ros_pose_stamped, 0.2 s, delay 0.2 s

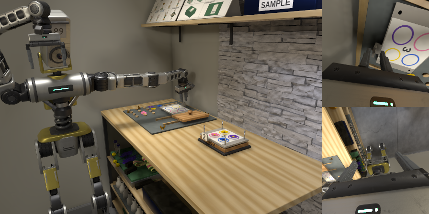R 337 -52 452, 0 0 -100, 0 -100 0, 110. L -39 826 75, -18 16 -97, 5 -98 -17, 27. Base. Camera 1465 -124 571, -85 43 -29, 46 89 -4
right_pose: {position: {x: 0.3372, y: -0.0520, z: 0.4516}, orientation: {x: -1.000, y: 0.000, z: 0.000, w: 0.000}}
right_gripper: {position: 0.1100}
left_pose: {position: {x: -0.0392, y: 0.8259, z: 0.0751}, orientation: {x: -0.992, y: -0.033, z: 0.088, w: 0.083}}
left_gripper: {position: 0.0266}
base: {forward: 0.0000, left: 0.0000, turn_left: 0.000}

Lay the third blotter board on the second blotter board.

right_pose: {position: {x: 0.3372, y: -0.0519, z: 0.4516}, orientation: {x: -1.000, y: 0.000, z: 0.000, w: 0.000}}
left_pose: {position: {x: -0.0430, y: 0.8300, z: 0.0520}, orientation: {x: -0.992, y: -0.033, z: 0.088, w: 0.084}}
base: {forward: 0.0002, left: 0.0000, turn_left: 0.000}
